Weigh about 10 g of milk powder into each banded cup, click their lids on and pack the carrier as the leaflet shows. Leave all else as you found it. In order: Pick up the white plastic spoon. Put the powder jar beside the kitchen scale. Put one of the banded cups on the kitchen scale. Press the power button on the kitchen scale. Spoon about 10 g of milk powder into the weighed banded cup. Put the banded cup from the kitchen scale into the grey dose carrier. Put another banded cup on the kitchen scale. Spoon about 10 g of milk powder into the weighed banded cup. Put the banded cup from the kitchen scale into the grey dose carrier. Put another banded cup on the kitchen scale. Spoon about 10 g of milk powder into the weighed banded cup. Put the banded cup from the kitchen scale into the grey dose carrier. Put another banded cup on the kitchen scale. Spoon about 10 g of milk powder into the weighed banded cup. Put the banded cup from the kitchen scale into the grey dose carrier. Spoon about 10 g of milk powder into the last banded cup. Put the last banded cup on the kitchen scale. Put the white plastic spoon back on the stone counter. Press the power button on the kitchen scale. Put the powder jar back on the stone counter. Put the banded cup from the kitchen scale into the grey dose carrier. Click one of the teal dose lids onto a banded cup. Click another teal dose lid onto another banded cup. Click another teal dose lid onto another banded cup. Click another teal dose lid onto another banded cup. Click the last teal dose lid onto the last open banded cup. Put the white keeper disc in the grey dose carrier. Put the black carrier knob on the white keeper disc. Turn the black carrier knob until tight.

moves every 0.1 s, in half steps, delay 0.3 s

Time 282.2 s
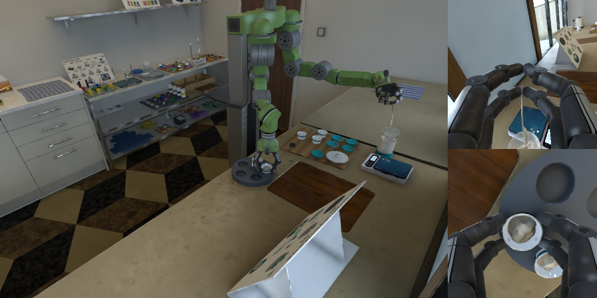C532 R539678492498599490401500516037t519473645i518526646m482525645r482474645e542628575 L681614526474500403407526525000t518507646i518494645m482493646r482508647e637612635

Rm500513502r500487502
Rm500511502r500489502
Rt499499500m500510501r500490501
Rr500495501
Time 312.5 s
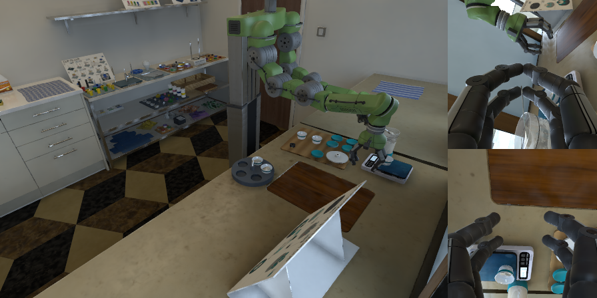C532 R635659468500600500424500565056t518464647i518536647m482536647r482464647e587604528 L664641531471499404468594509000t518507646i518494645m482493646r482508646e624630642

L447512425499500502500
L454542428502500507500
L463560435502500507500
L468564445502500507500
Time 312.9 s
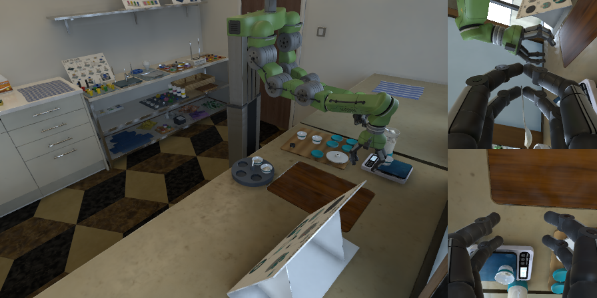C532 R635659467500600500424500565056t518464647i518536647m482536647r482464647e587604528 L653640518471499404476597506000t518507646i518494645m482493646r482508646e621630636

L475556454504498512500
L495516471509498530500
L515474488512500546500
L525454496515500551500
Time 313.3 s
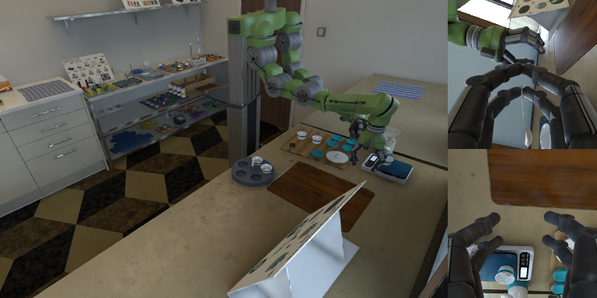C532 R635659467500600500424500565056t518464647i518536647m482536647r482464647e587604528 L646653504471499404470595508000t518507646i518494645m482493646r482508646e623630626

L530452497516500554500
L537454496516500554500
L542456493514500553500
L546462490514500553500
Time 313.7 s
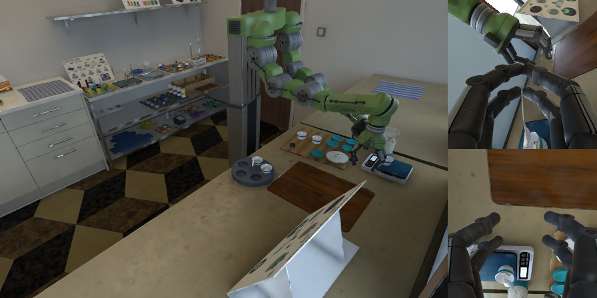C532 R635659468500600500424500565056t518464647i518536647m482536647r482464647e587604528 L650646501471498404438576517000t518507646i518494645m482493646r482508646e626623622

L547468491514500553500
L540474492511498542500
L530480497509498530500
L520478509505500516500
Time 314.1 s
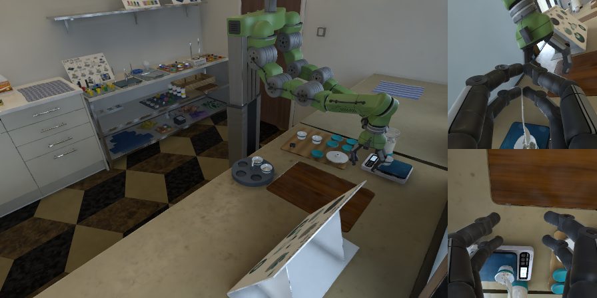C532 R635659467500600500424500565056t518464647i518536647m482536647r482464647e587604528 L660638499472497404413543524000t518507646i518494645m482493646r482507646e634613617

L516468522502500507500
L522446537
L527428551
L534422564499500502500
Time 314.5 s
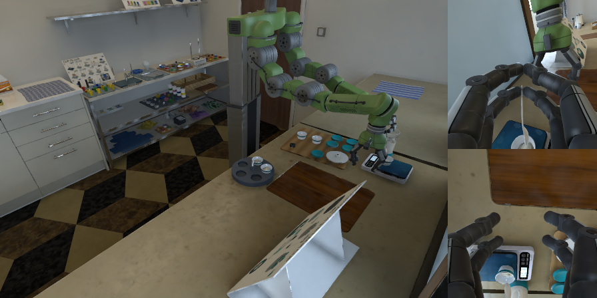C532 R635659467500600500424500565056t518464647i518536647m482536647r482464647e587604528 L666633499473497404407528525000t518507646i518494645m482493646r482507646e636610617

L535430573
L539448580499502502500
L538468582501502503500
L531486565
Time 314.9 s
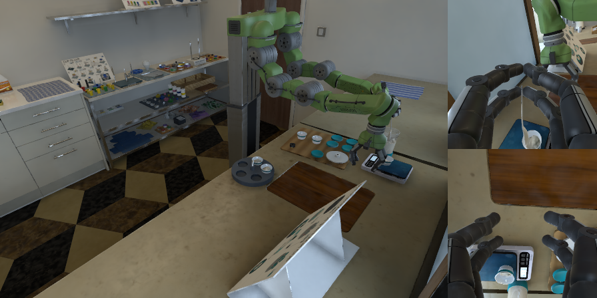C532 R635659468500600500424500565056t518464647i518536647m482536647r482464647e587604528 L674616514473497404407527525000t518507646i518494645m482493646r482507646e636608627

L522496543
L509500522
hold
hold
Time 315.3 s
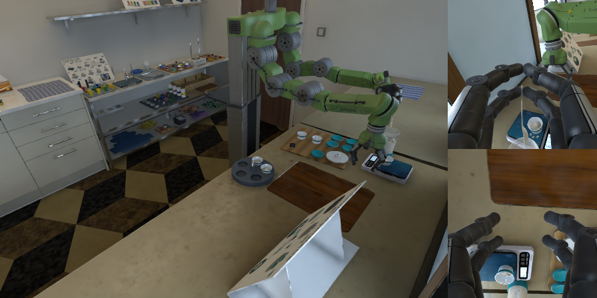C532 R635659468500600500424500565056t518464647i518536647m482536647r482464647e587604528 L680614525473498404407526525000t518507646i518494645m482493646r482507646e637607634

hold
hold
hold
hold
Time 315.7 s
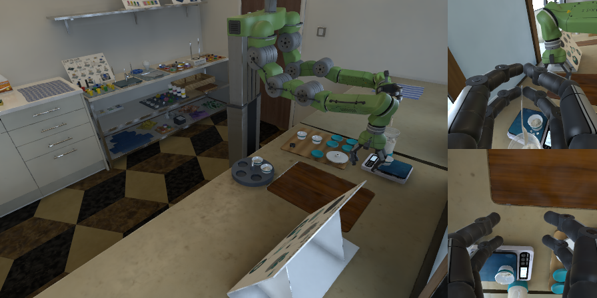C532 R635659467500600500424500565056t518464647i518536647m482536647r482464647e587604528 L681614526473498404407526526000t518507646i518494645m482493646r482507646e637607635

L501514498499500502500
L500532494499500504500
L497552495
L498568499501498503500
L497576501
L497576501
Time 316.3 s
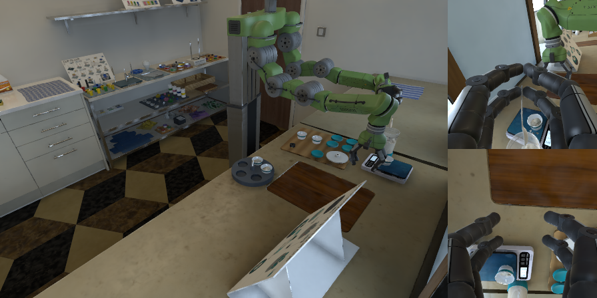C532 R635659467500600500424500565056t518464647i518536647m482536647r482464647e587604528 L681619525473497404407525526000t518507646i518494645m482493646r482507646e639609633

L497572503
L497564503497500495500
L492544504494500481500
L490522505492500466500
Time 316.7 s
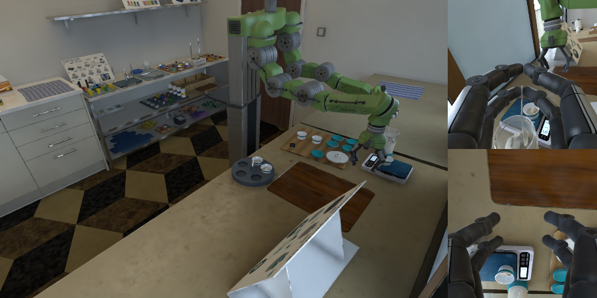C532 R635659467500600500424500565056t518464647i518536647m482536647r482464647e587604528 L681637524473497404406524525000t518507646i518494645m482493646r482507646e640615631

L485510508491500459500
L480506508489500458500
L475500511489500458500
L473492512490500461500
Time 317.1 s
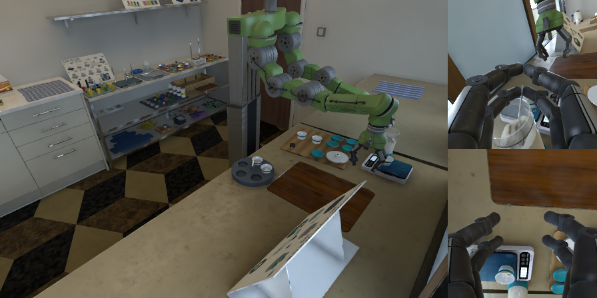C532 R635659467500600500424500565056t518464647i518536647m482536647r482464647e587604528 L679644524472497404412541524000t518507646i518494645m482493646r482507646e640620631

L470484513489500463500
L466480514489500463500
L461490516487500456500
L460500518487500451500
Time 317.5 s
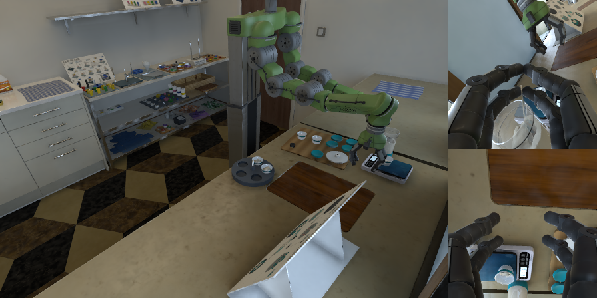C532 R635659467500600500424500565056t518464647i518536647m482536647r482464647e587604528 L674644526472498404428567519000t518507646i518494645m482493646r482508646e634624635

L465498518485500449500
L466486512487500451500
L459478491491502465500
L451476463494502481500
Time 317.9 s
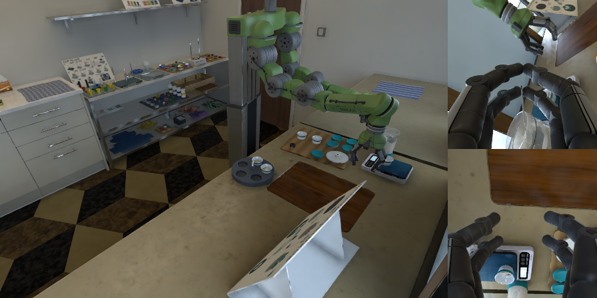C532 R635659467500600500424500565056t518464647i518536647m482536647r482464647e587604528 L666642529472499404455589512000t518507646i518494645m482493646r482508646e626629640

L449492439497500495500
L449512426499500502500
L453540427501500504500
L463560435502500507500
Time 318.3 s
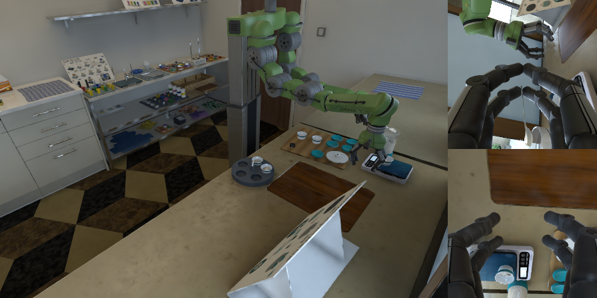C532 R635659468500600500424500565056t518464647i518536647m482536647r482464647e587604528 L657639524471499404477597506000t518507646i518494645m482493646r482508646e622630639

L468566443503500509500
L475556454504498514500
L494518473509498528500
L514476490513500544500
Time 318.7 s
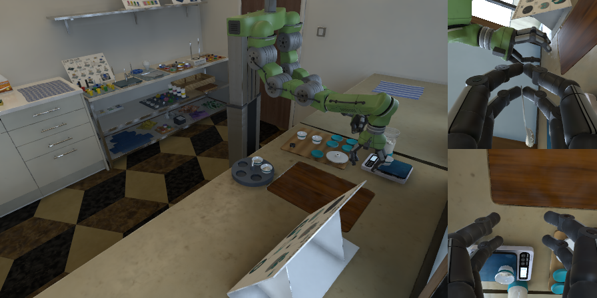C532 R635659467500600500424500565056t518464647i518536647m482536647r482464647e587604528 L647650506470498404472596507000t518507646i518494645m482493646r482508646e623630628

L527452496514500553500
L531450496515500556500
L536452493516500554500
L542456493514500553500
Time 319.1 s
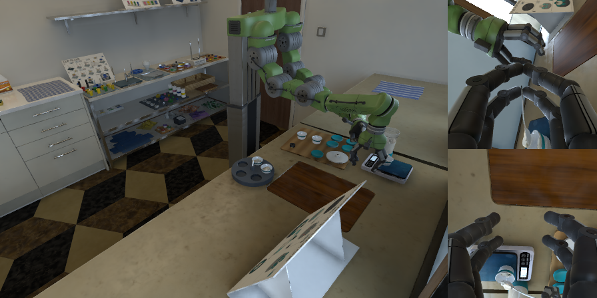C532 R635659467500600500424500565056t518464647i518536647m482536647r482464647e587604528 L649648502471498404446583514000t518507646i518494645m482493646r482508646e625625623

L547462491514500553500
L547468491514500553500
L540474492511500542500
L530482497509500530500
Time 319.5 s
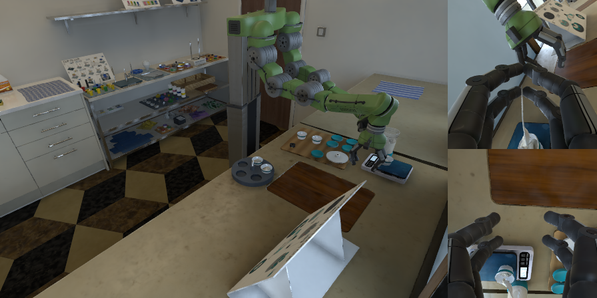C532 R635659467500600500424500565056t518464647i518536647m482536647r482464647e587604528 L656640500472497404420557522000t518507646i518494645m482493646r482508646e632615618

L520478509505498516500
L516468522
L521446539499500502500
L527428551499500502500
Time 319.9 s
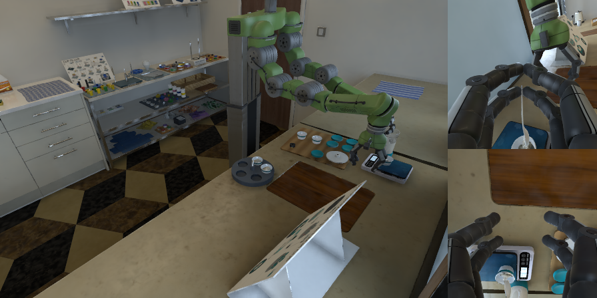C532 R635659467500600500424500565056t518464647i518536647m482536647r482464647e587604528 L665636498472497404408530525000t518507646i518494645m482493646r482507646e636611616

L534422564499500502500
L535428573
L538448582501502503500
L538468582
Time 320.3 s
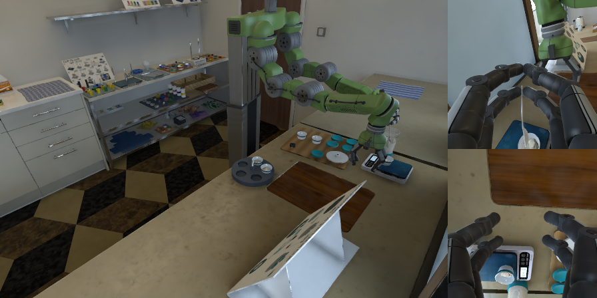C532 R635659467500600500424500565056t518464647i518536647m482536647r482464647e587604528 L670623506474497404407528525000t518507646i518494645m482493646r482507646e636608624

L531486565499502502500
L522496543
L509500522
hold
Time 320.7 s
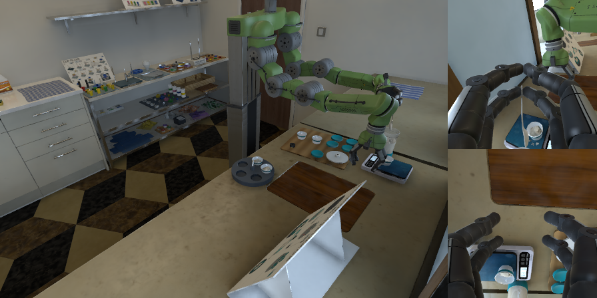C532 R635659468500600500424500565056t518464647i518536647m482536647r482464647e587604528 L679614522474497404407526525000t518507646i518494645m482493646r482507646e637607633

hold
hold
hold
hold
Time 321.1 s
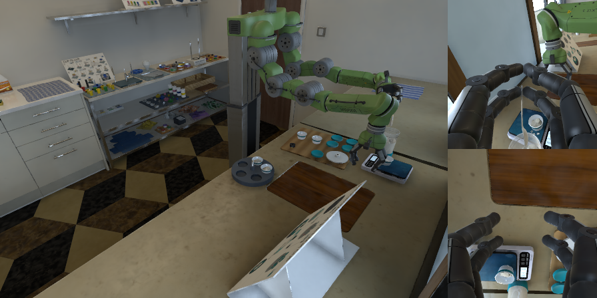C532 R635659467500600500424500565056t518464647i518536647m482536647r482464647e587604528 L681614526473497404407526525000t518507646i518494645m482493646r482507646e638607634

hold
Re503496497 L500514506499498502500e502518501
L503530511501498503500
L503552511501500503500
L499566508501500503500
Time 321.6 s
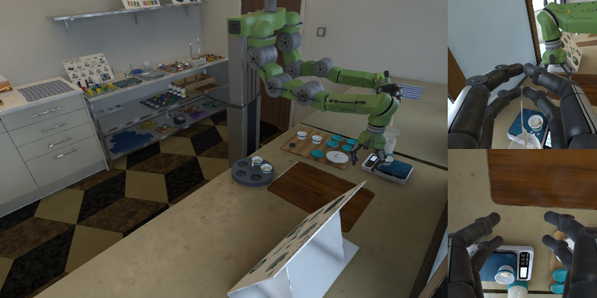C532 R635659467500600500424500565056t518464647i518536647m482536647r482464647e587604528 L681614526473497404407526525000t518507646i518494645m482493646r482507646e637609635

L498576506
L498576506499500502500
L498572506500500500500
L498564506497500495500
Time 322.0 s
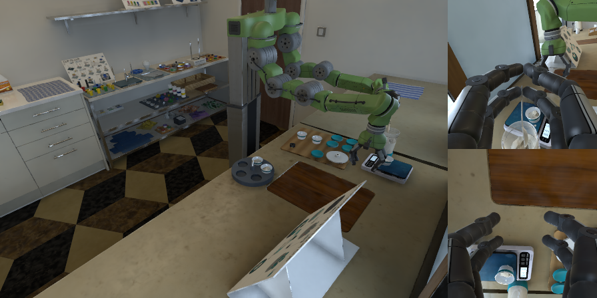C532 R635659467500600500424500565056t518464647i518536647m482536647r482464647e587604528 L682627527474497404406524525000t518507646i518494645m482493646r482507646e638614635

L494542506494500481500
L489522507492500466500
L485510508491500459500
L480508508491500459500
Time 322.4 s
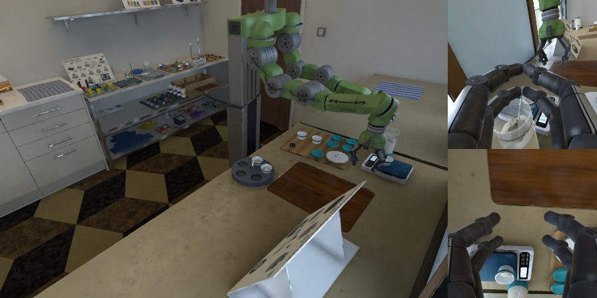C532 R635659467500600500424500565056t518464647i518536647m482536647r482464647e587604528 L681642528473496404407526525000t518507646i518494645m482493646r482507646e640620633

L477502507490500461500
L472494508490500461500
L468484508489500463500
L465480509489500463500
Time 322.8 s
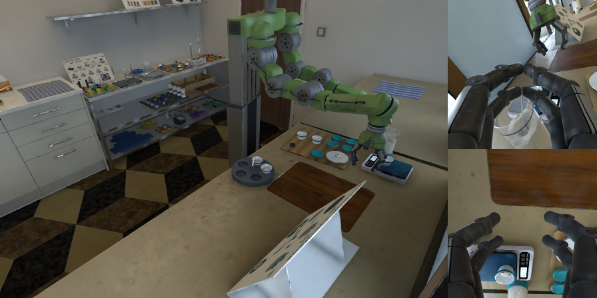C532 R635659467500600500424500565056t518464647i518536647m482536647r482464647e587604528 L678645529472498404419555522000t518507646i518494645m482493646r482508646e637624635

L463490511487500458500
L459500509487500451500
L460498508487500449500
L461488502487502451500
